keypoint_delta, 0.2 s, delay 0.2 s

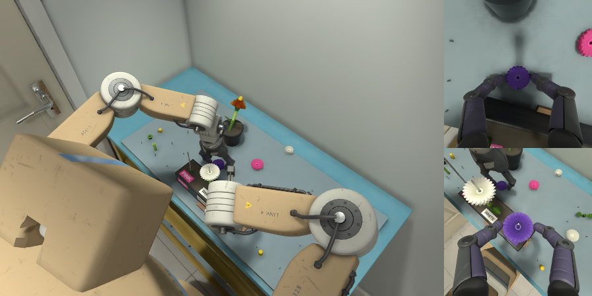R 3 764 456, 6 77 64, 100 0 -10, 54, tips 0 -35 146, 0 35 147. L -47 889 652, 7 99 15, 90 0 -43, 44, tips 0 30 146, 0 -31 146. Base. Camera 917, -3 78 63, 100 4 0

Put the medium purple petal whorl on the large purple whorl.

R524466493489506496517506489t500492500i500507500 L500499500482501508517501491t500496499i500505500 B500500500
